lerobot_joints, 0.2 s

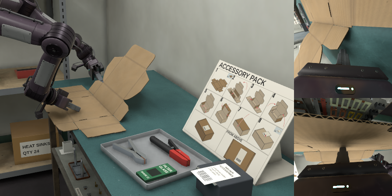R joints 77 18 -146 109 37 -64 91, 427 1 18, 76 32 -57, -41 91 -3, 0. L joints 68 54 -107 66 -13 41 122, 585 262 26, 31 -74 -60, 10 65 -75, 0. Torso joints 781. Base. Camera 268 -1602 660, 26 90 -35, 96 -27 1
{"right_j1.pos": 76.5, "right_j2.pos": 17.8, "right_j3.pos": -146.5, "right_j4.pos": 109.2, "right_j5.pos": 37.1, "right_j6.pos": -63.7, "right_j7.pos": 91.4, "right_grip.pos": 0, "left_j1.pos": 67.7, "left_j2.pos": 53.9, "left_j3.pos": -106.8, "left_j4.pos": 65.7, "left_j5.pos": -13.4, "left_j6.pos": 40.8, "left_j7.pos": 122.4, "left_grip.pos": 0, "t1.pos": 780.8, "forward.pos": 0.0, "left.pos": 0.0, "turn_left.pos": 0.0}

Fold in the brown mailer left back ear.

{"right_j1.pos": 75.6, "right_j2.pos": 18.5, "right_j3.pos": -145.5, "right_j4.pos": 108.9, "right_j5.pos": 34.8, "right_j6.pos": -63.1, "right_j7.pos": 91.8, "right_grip.pos": 0, "left_j1.pos": 66.1, "left_j2.pos": 59.9, "left_j3.pos": -105.8, "left_j4.pos": 76.0, "left_j5.pos": -12.8, "left_j6.pos": 35.4, "left_j7.pos": 121.5, "left_grip.pos": 1, "t1.pos": 780.2, "forward.pos": -0.1, "left.pos": -0.1, "turn_left.pos": 0.0}
